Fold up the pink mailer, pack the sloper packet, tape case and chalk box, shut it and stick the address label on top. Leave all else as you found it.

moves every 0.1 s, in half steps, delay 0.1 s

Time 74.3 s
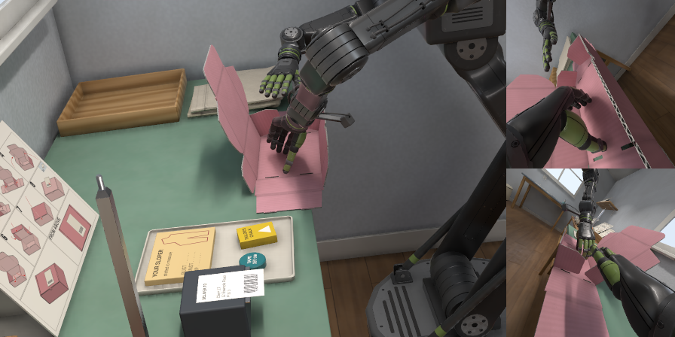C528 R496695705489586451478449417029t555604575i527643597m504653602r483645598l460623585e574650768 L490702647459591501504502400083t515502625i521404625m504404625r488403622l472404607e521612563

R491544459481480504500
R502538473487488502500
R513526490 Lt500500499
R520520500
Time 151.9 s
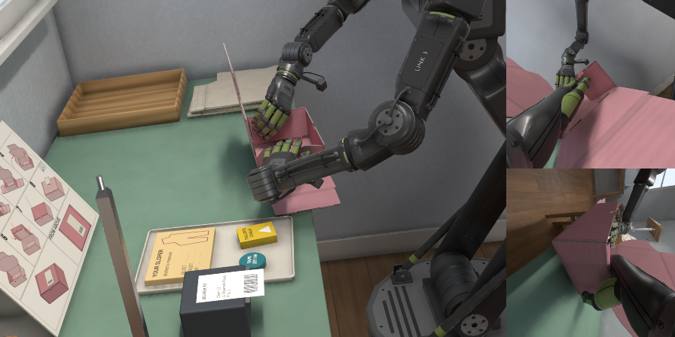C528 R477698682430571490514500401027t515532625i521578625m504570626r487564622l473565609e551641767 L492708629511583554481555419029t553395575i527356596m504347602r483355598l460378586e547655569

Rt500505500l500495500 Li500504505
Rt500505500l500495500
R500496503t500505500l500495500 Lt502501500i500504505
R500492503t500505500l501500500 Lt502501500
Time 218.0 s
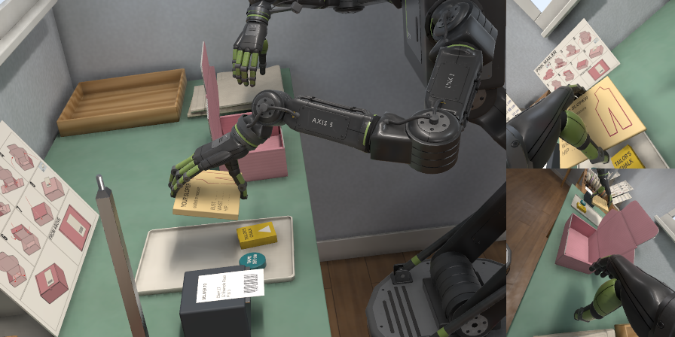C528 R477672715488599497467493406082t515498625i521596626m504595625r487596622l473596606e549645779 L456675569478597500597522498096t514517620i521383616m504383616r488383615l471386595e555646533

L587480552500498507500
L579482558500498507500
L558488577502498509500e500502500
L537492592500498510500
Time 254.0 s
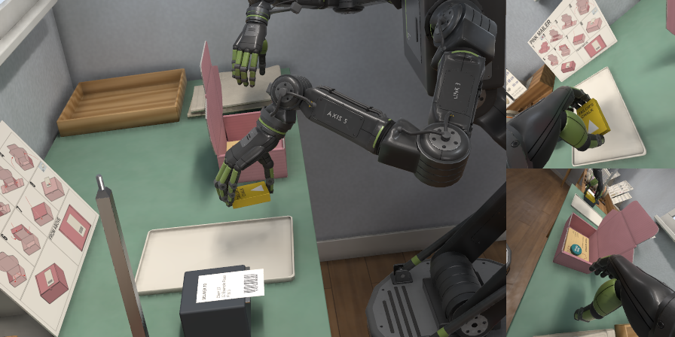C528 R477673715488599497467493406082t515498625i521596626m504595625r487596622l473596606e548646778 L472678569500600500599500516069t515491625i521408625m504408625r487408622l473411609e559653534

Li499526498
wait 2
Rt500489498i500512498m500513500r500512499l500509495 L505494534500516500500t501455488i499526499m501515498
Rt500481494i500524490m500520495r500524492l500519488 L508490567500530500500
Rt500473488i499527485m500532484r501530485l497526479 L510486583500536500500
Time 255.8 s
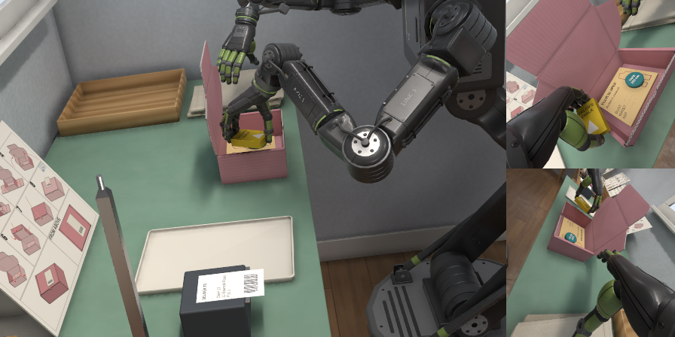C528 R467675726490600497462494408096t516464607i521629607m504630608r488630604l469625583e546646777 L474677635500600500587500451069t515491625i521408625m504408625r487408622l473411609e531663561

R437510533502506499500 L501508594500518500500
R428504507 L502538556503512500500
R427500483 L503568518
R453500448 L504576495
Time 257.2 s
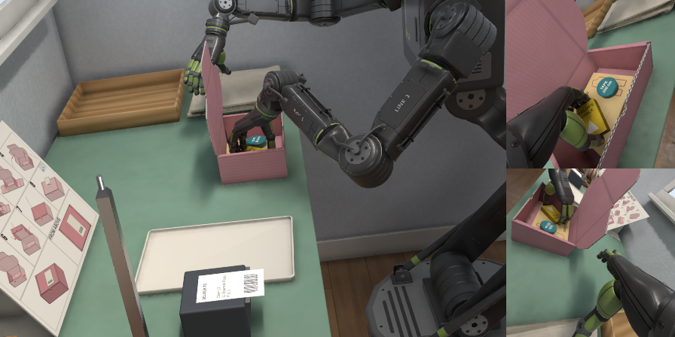C528 R448678721491600498459495409096t516464606i521629607m504630608r488630604l469625583e530647763 L474698651500600500581500442069t515491625i521408625m504408625r487408622l473411609e531672573

hold
hold
L503498498
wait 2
L502504499
R505496496 L503510498
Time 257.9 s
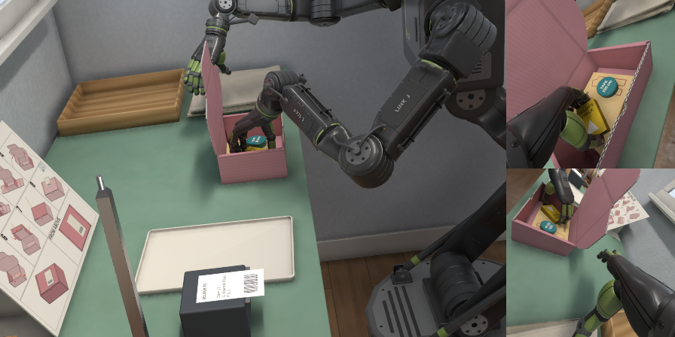C528 R448678721491600498459495409096t516464606i521629607m504630608r488630604l469625583e530647763 L475698651500600500581500442069t515491625i521408625m504408625r487408622l473411609e532673573

R523498490 L503512498
R539498485501500502500
R541498491506498511500
R536498498510498520500e546500541
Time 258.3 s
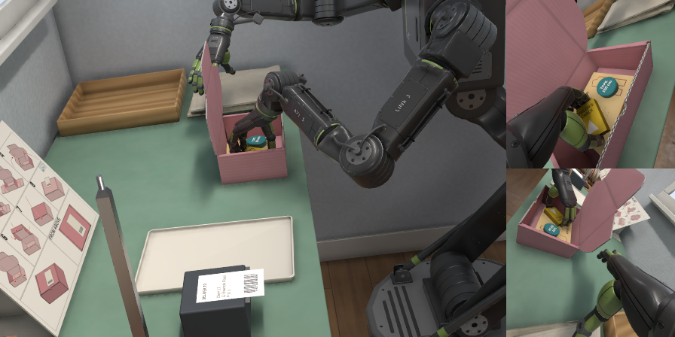C528 R452678720491600499459495409096t516464606i521629607m504630608r488630604l469625583e533648765 L475698651500600500581500442069t515492625i521408625m504408625r487408622l473411609e532673573

R537498499511496524500
R538498494512492529500
R536496488511490532500
R536496481513490533500i501501500
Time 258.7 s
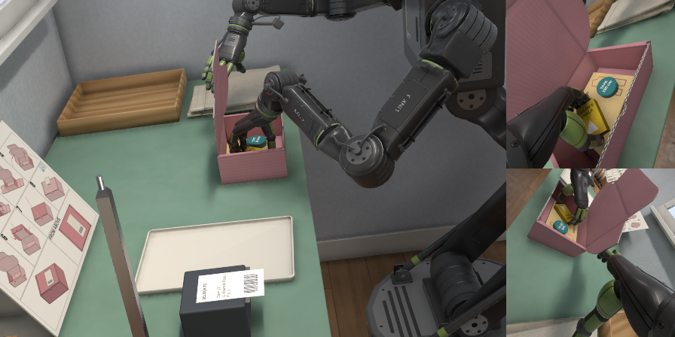C528 R459678720473596506463495407096t516464606i520629607m504630608r488630604l469625583e543648774 L475698651500600500581500442069t515492625i521408626m504408625r487408622l473411609e532673573

R532496473512492536500
R527496467512492536500
R522496463511492534500
R515498461509490536500
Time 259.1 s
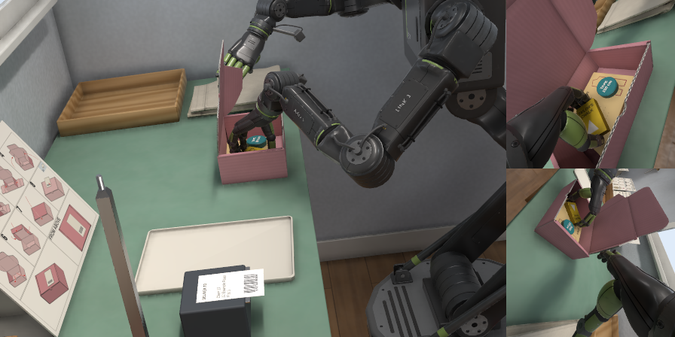C528 R464677715449585512469495405096t516464606i520630607m504630608r488630604l469625583e552648779 L475698651500600500581500442069t515492625i521408626m504408625r487408622l473411609e532673573

R507498460509490536500i502501499
R503498460511492537500
R496498458511490537500i502501499m502503499
R491500459508490537500i500500499m503505498
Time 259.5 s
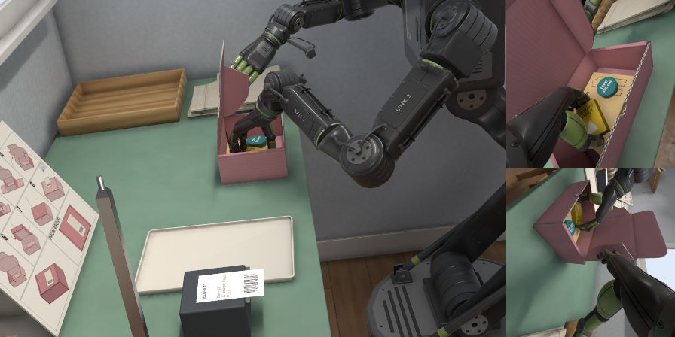C528 R465676708428568514476495403096t516464606i521630607m502627610r488630604l469625583e555652779 L475698651500600500581500442069t515492625i521408626m504408625r487408622l473411609e532673573

R484500462508494537500i499500500
R481500464509496538500m502504498r500504498
R477498467509498538500r500505497
R474500472508500537500r500505497
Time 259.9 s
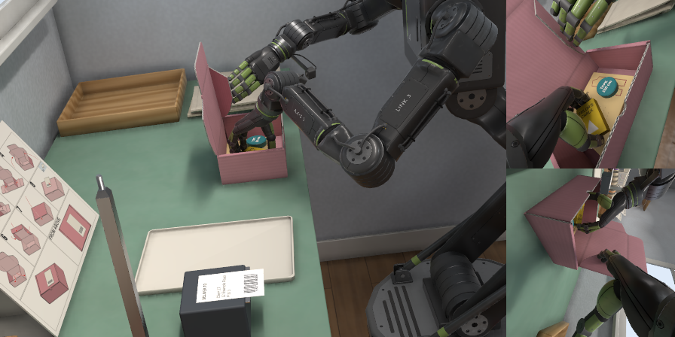C528 R462675700412545514482494402096t516464606i521630606m505630608r488628606l469625583e555662775 L475698651500600500582500442069t515492625i521408626m504408625r487408622l473411609e532673573

R472500479506502531500m499501499
R471500485505502524500r499500500
R467498490504502515500r500498501
R468498494
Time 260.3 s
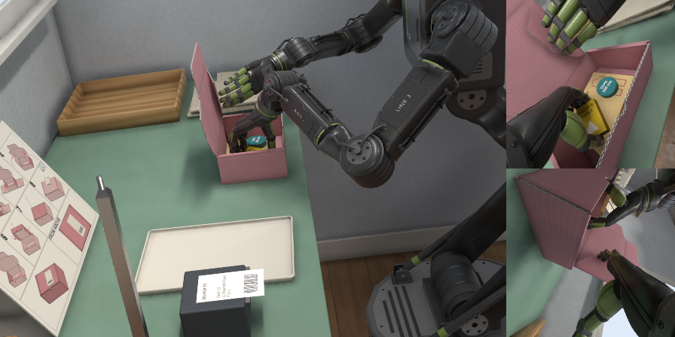C528 R456675696404523515483495402096t516464606i521630607m505631607r488633603l469625583e556672767 L475698651500600500581500442069t515492625i521408626m504408625r487408622l473411609e532673573

R478498497m499500500
Rm498500501
hold
R504500499500502497500
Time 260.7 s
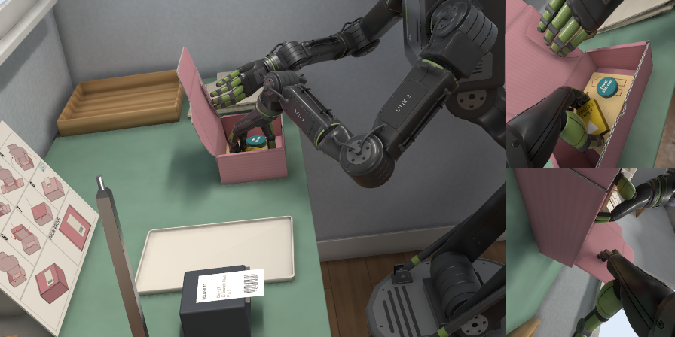C528 R451675695403521515483495402096t516464606i521630607m505632607r488631604l469625583e553673765 L475698651500600500582500442069t515492625i521408626m504408625r487408622l473411609e532673573

R527498502499502488500m498499501
R550498507496500478500
R552498519494500469500m500498501
R540500530494500462500m500498501
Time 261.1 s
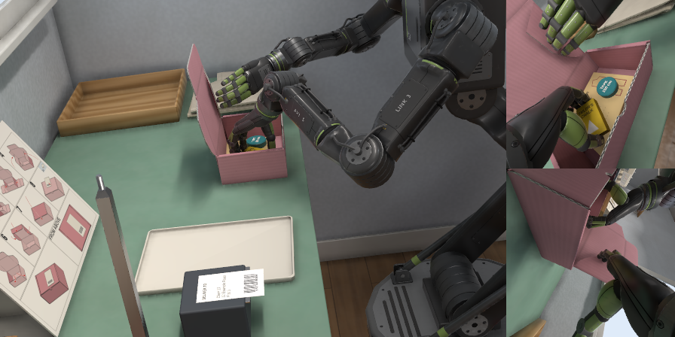C528 R457675696405528515483495402096t516464606i521630607m503632608r488631604l469625583e555670769 L474698651500600500581500442069t515492625i521408626m504408625r487408622l473411609e532673573

R529500538494500462500m501498501
R521500544494498462500m501499501 Lt501455488i500526499m500515499
R512498546494498462500m501500500
R503498550493500460500
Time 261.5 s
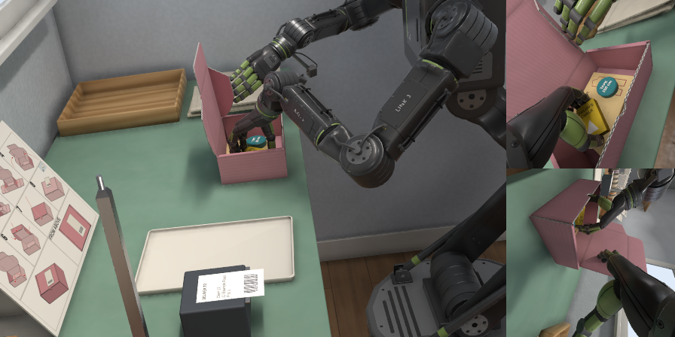C528 R464676703416553512483495402096t516464606i521630607m503630609r488631604l469625583e556656778 L475698651500600500581500442069t515492625i521408626m504408625r487408622l473411609e532673573

R493498548493500460500
R495496546494498462500
R527492552495494466500
R557488559494492472500
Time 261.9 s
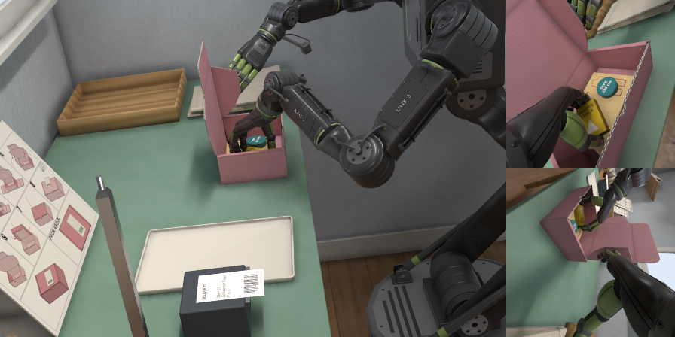C528 R464677714434575508482495402096t516464606i521630607m504630608r488631604l469625583e555645782 L475698651500600500581500442069t514492624i521408626m504408625r487408622l473411609e532673573

R549488538497494482500
R521496512
hold
R500500497500500500500
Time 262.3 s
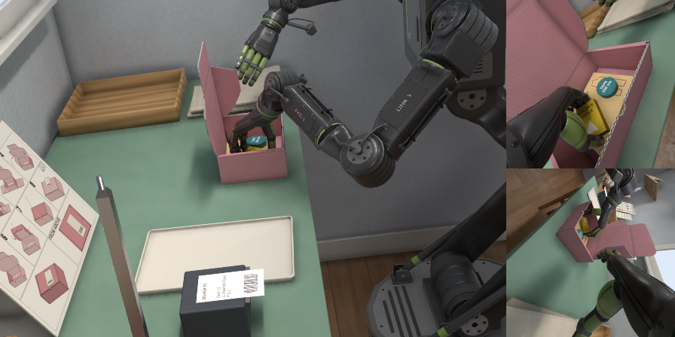C528 R473675722444583504486495401096t516464606i521630607m504630608r488631604l469625583e562639786 L475698651499600500582500442069t514492624i521408626m504408625r487408622l473411609e532673573

hold
hold
Rt500504504i500494505m500494505r500494505l502495506 L499506496t501465493i500520500m500511499r500506500
Rt500512510i500488510m500488510r500488510l503490511 L496500495499502498500t500488499i500507500m500504500r500502500
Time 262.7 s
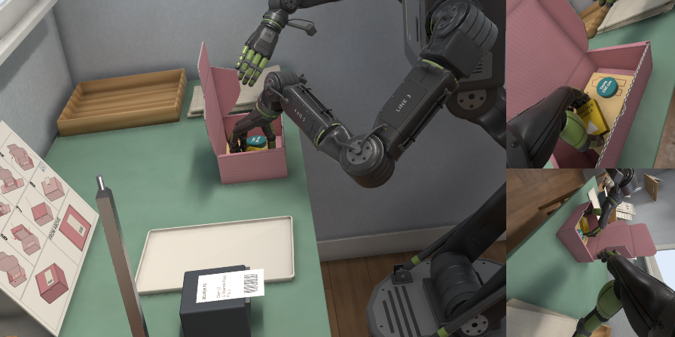C528 R473676722444583504486495401096t516464606i521630607m504630608r488631604l469625583e563639786 L475698651499600500582500442069t514492624i521408626m504408625r487408622l473411609e532673573

Ri500488510m500488510l502491510 Lt500501500i500499500m500499500r500499500l500499500
Rt500509507i500487509m500488509r500489509l501490509 L498496497500502500500t500503500i500497500m500497500r500497500
Rt500506503i500487508m500487507r500488508l500489509 L500468497t500504500i500494500m500494500r500494500l500496499
Rt500504502i500487507m500487506r500488507l500489508 L502434499t501518498i500484497m500485499r500488500l500490496
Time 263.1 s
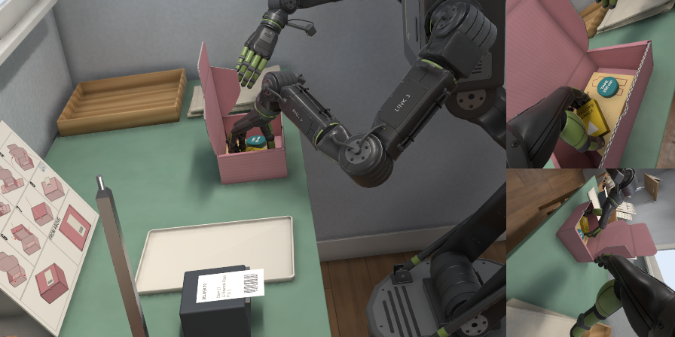C528 R473676722444583504486495401096t515475616i521617617m504617619r488619615l472615594e563639786 L474698651500600500581500441074t514495624i522407626m504407625r487407622l473409609e531672573

R502496499t500504502i500488506m500488504r500487504l500490507 L501410502t501514499i499492499m500489500r500491500
R504496492t500505503i500488503m500489502r500487502l501490506 L501406494t501508500m500496500r500497500l499493497
R517496462500496497500t500507504i500491501m500487500r500487500 L507430462501512502500t500499501i500505502m500505501r500503500l499497499
R530496427500494493500t500508504i500488500m500488500r500488500l500493504 L511460429500524503500t500497501i500504501
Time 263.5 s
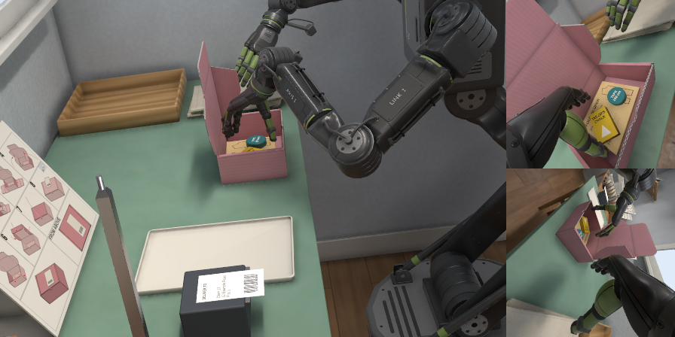C528 R473675722444583504486495401096t515481620i521601625m504602625r488602621l472602604e563639786 L474681651500600500581500441096t515510623i521396624m504395625r487397622l473401605e526666574

R535494411500492490500t500512504i500491500m500495500r500495500l500492503 L514476409499530506500m500503500
R534494409501492492500t500512502i500495500m500496500r500495500l500496502 L513476408499532506500
R521498409500494493500t500510501i500498500l500498501 L514476412498532504500
R508502408501496494500t500509500i500501500m499500500 L512478420498528504500
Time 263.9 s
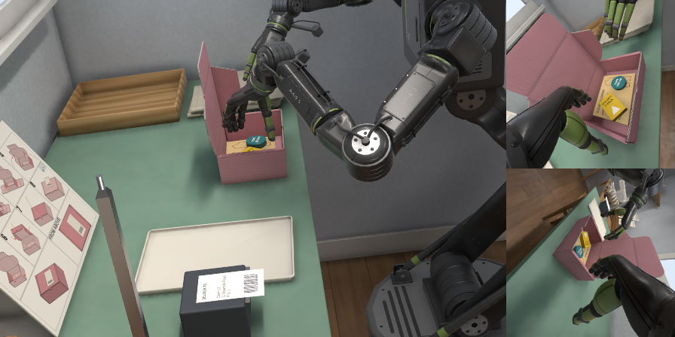C528 R480675705449586501491496400081t515494624i521589626m504591625r488592621l473590609e555643782 L476675633496600500567503425092t515507624i521400625m504400625r487400622l472400605e532661559

R502504406499496496500t500511502i500493500m500496500e430526450 L507486450500516503500
R499504406499496496500t500504500i500499500m500499500 L503496475500506500500
R490506410500496497500t500507500i500497500m500498500 L505504464500506500500
R482510410500496497500t501522498i500491500m500495500 L505506434500510500500
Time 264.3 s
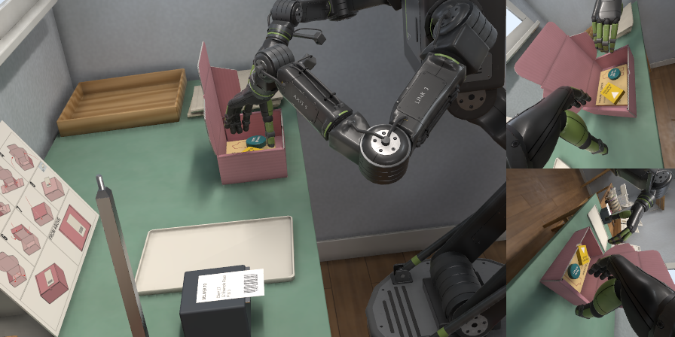C528 R480676685453588500494496400067t516505626i521585626m504588625r488589621l473591609e540649772 L477672622494600500556504417092t515507624i521400625m504400625r487400622l472400605e538658551

R472512413499498496500t500499500i500501500m500499500 L506508418501512502500
R462520421499500496500i500504500m500502500 L507508417500512503500
R457542447t499488500 L506508415498512501500
R462560476m500502500 L506508418500514500500
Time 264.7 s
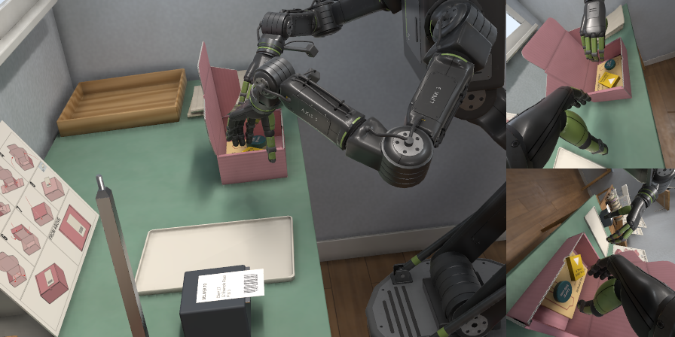C528 R474680666456590499495496400061t516510625i521585626m504587625r488589621l473591609e527654756 L478674606492600501548505413092t515507624i521400625m504400625r487400622l472400605e547656542

R479562496 L505508421500514500500
R496550501 L506508425498512501500
R502536503498500501500 L505502454
R502526503
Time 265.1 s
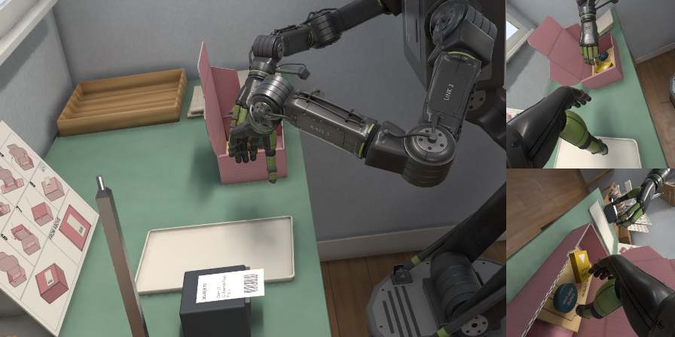C528 R469692662456590499495496400068t515505625i521588626m504589625r488589621l473591609e527659751 L479676589492600502539505408092t515507624i521400625m504400625r487400622l472400605e555653536

R501514504 L501498502
Ri501501500
Ri502501500
Rt502500499
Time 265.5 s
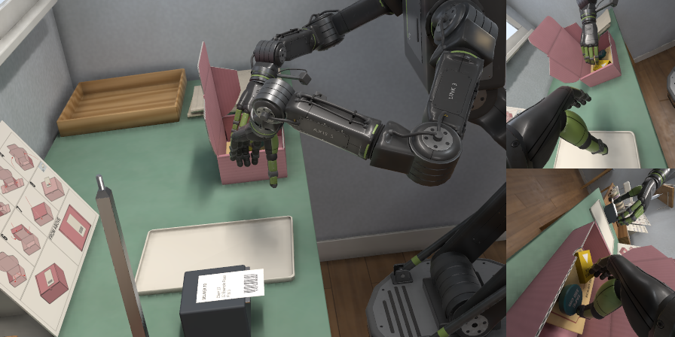C528 R469694662455589498495495400068t514505625i520588625m504589625r488589621l473591609e528661751 L479676587491600502539505408092t515507624i521400625m504400625r487400622l472400605e555653535

hold
Ri502500500
L500498503
R502512503i503500500 L498498504
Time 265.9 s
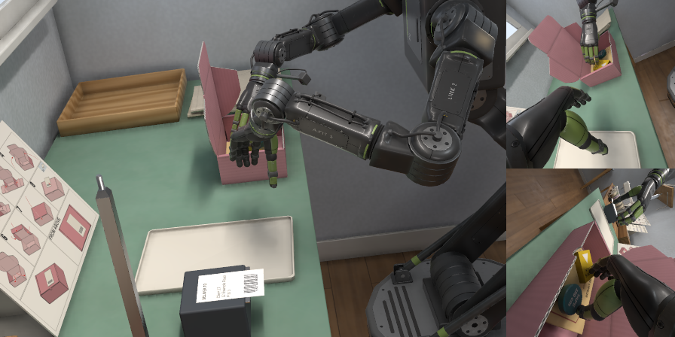C528 R469694662455589497495495400068t514505624i520589625m504589625r488589621l473591609e528661751 L479676587492600502539505408092t515507624i521400625m504400625r487400622l472400605e555653536

Rt502500501
hold
Rt502501501
Ri502500501
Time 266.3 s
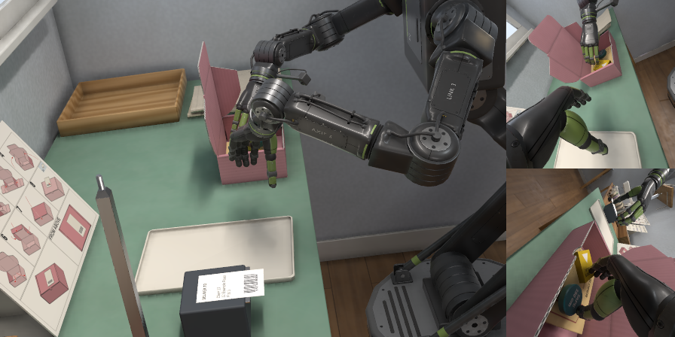C528 R468694662455589497495494400069t514504624i521589625m504589625r488589621l473591609e528661751 L479676587492600502539505408092t515507624i521400625m504400625r487400622l472400605e555653536

hold
Rt503501500
hold
hold
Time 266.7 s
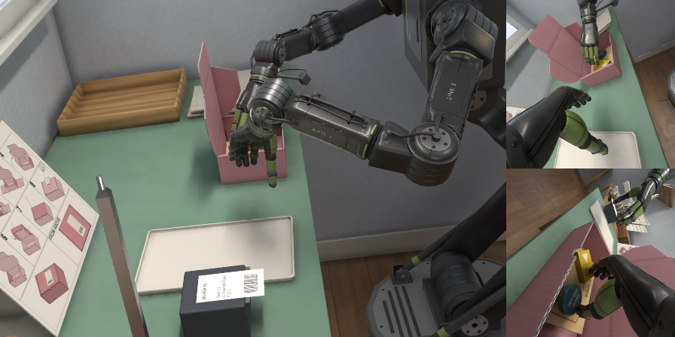C528 R468694662455589497495494400068t515505625i521589626m504589625r488589621l473591609e528661751 L479676587492600502539505408092t515507624i521400625m504400625r487400622l472400605e555653536

L501498502
Lt500501500i500499500m500499500r500498500l500499500
L478498501t500510496i500487495m500487496r500487496l501493496
Ri502499500 L440500500t500519492i500479489m500475488r500478490l500483487
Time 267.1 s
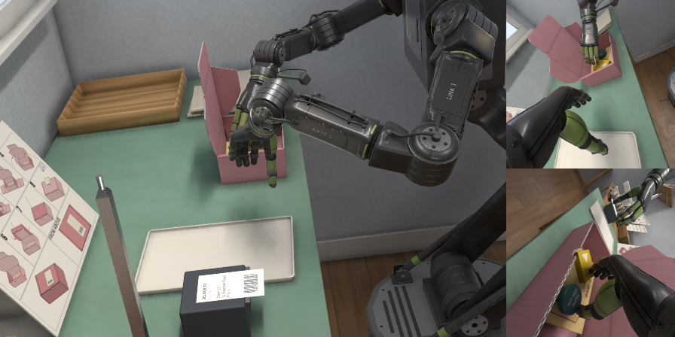C528 R468694662455589497495494400068t515505624i521589626m504589625r488589621l473591609e528661751 L479676587492600502539505408093t515507624i521400625m504400625r487399622l472399604e555653536

L414500502500498500500t501526484i500473482m500474484r500477486l498480483
L408500507t499521486m500483488
L410500510t499511491m500492493r500491493
L412502516t500506494r500494495
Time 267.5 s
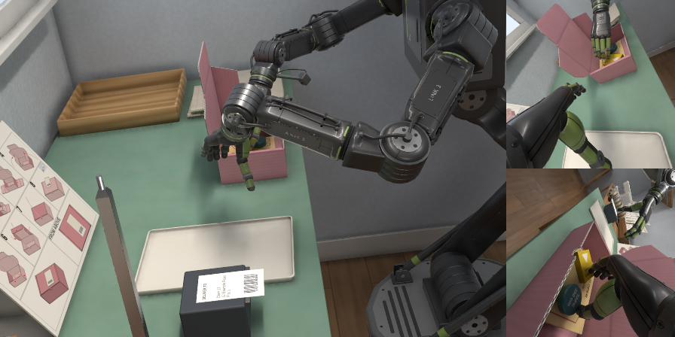C528 R468694662455589497495495400069t515505624i521589625m504589625r488589621l473591609e528661751 L463676587492600503540506408096t516529613i521373609m504373611r487375609l472382592e542654545

L433502538t500502497l499496496
L468502570
L505502569t500501499l499496495
Rt503501501 L534498545l499496496e516512488
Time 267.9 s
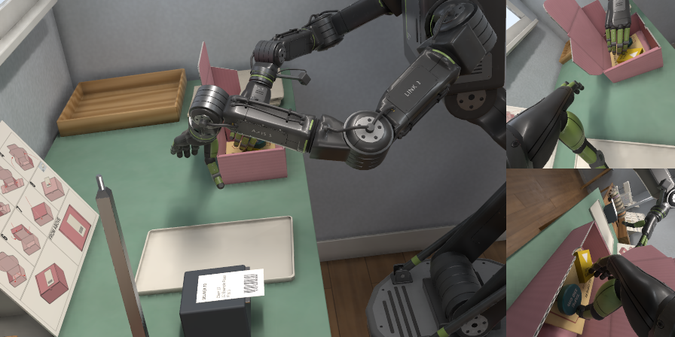C528 R468694662455589497495495400069t515505624i521589625m504589625r488589621l473591609e528661751 L449677596492600502540505408096t515536607i521370607m504370608r487369604l471378588e529653556

Ri502499501 L542498516498500507500
L538496501493502518500
Rt503501500 L536496498489506526500
Ri502499500 L537496502489508528500i501501501
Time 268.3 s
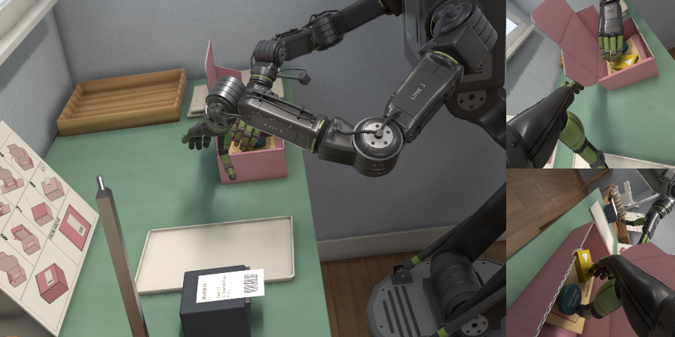C528 R469694662455589497495495400068t515505625i521589626m504589625r488589621l473591609e528661751 L456677601486599499539505408096t515537606i521370606m504370608r487369604l469375584e535655551

L537496509489508531500
L538496517488508534500
L534496525488510534500
L527496529488510534500i502499499
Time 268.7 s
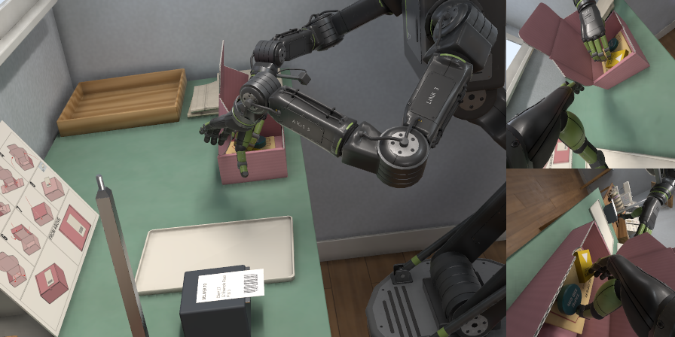C528 R468694662455589497495495400068t515505625i521589625m504589625r488589621l473591609e528661751 L463677602463593492534505406096t515537606i520371608m504370608r487369604l469375583e545658544

L524496535489510536500
Ri502498500 L519498538489510536500i502498499
L512498539489510536500
Rt503500500 L506498541491510537500
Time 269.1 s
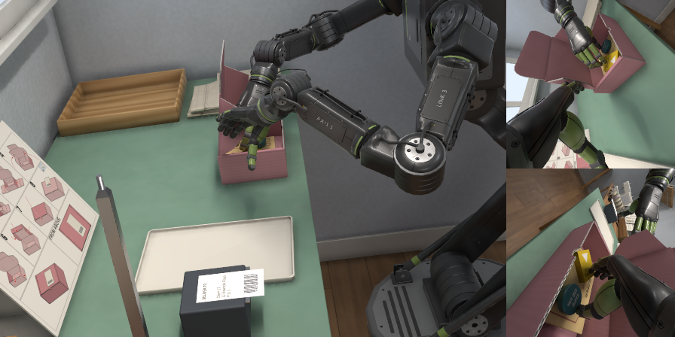C528 R468694662455589497495495400068t515505625i521589625m504589625r488589621l473591609e528661751 L466676608440579488527505404096t515537606i520372608m504370608r487369604l469375583e552661541

L500498543491510537500
L494498542491508537500i499500500m502496498
L489498538492508536500
L485500536492506536500m501497498
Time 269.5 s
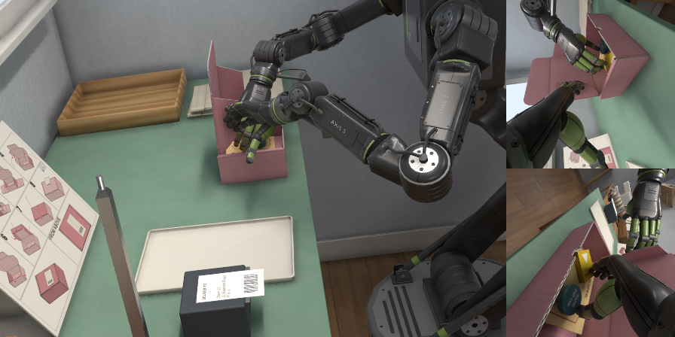C528 R468694662455589497495495400069t515505624i521589625m504589625r488589621l473591609e528661751 L465675616420559487520506402096t515537606i522370607m503371609r487372606l469375583e555667544

Ri501498501 L480500533492502539500m501498499r501496498
Rt503501500 L476500531492500539500m500499500r500495497
L474500525493500533500
L473500521493498528500
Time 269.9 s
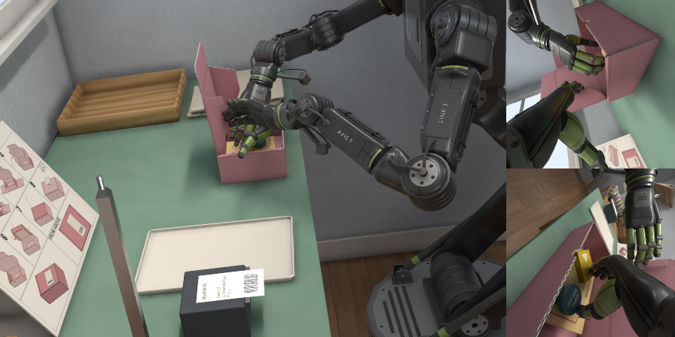C528 R469694662455589497495494400068t515505624i521588626m504589625r488589621l473591609e528661751 L461674623407534487516506401096t515537606i521370607m505369608r488370605l469375583e557676550

L470500513496498518500r500501500
L466500508r500501501
Ri502498500 L472500503r500501501
Lm499500500
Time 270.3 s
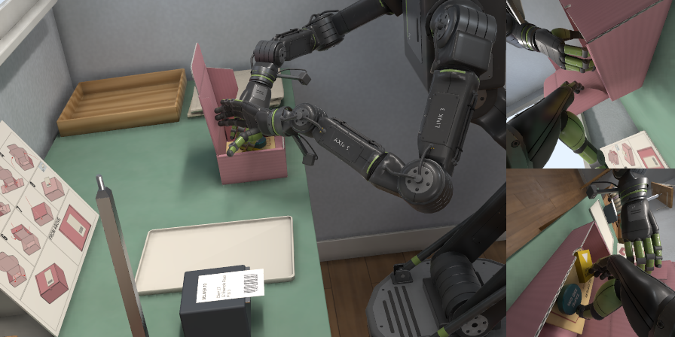C528 R469694662455589497495494400068t515505624i521589626m504589625r488589621l473591609e528661751 L454673626403521485516505401096t515537606i521370607m505369608r487369604l469375583e556681556

hold
hold
L516498498501500494500
L542498493504500482500
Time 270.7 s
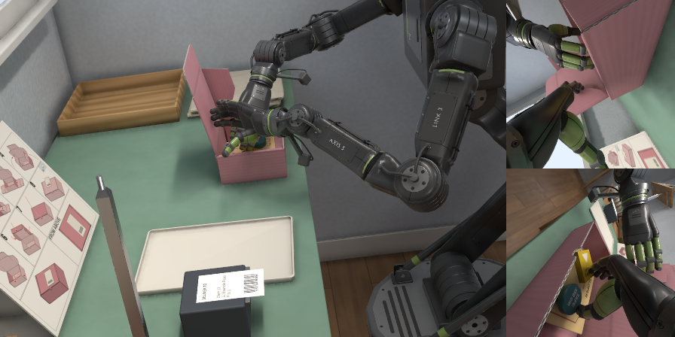C528 R469694662455589497495495400068t515505624i521589625m504589625r488589621l473591609e528661751 L453674626403521485516505401096t515537606i521370607m504369608r487369604l469375583e554680557

L552498483505500471500m500501500
L542498473505500466500m500501500
Ri501497500 L531498464505500464500
L523498457507500462500
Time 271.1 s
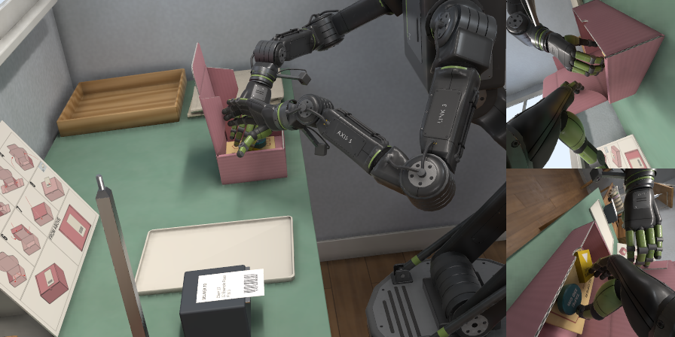C528 R469694662455589497495495400068t515505624i521589625m504589625r488589621l473591609e528661751 L462674622408538487516505401096t515537606i521370607m504370608r487369604l469375583e556675549

L514498452507502462500
L504498452507502462500
L494498452505500461500
L488498454507500462500
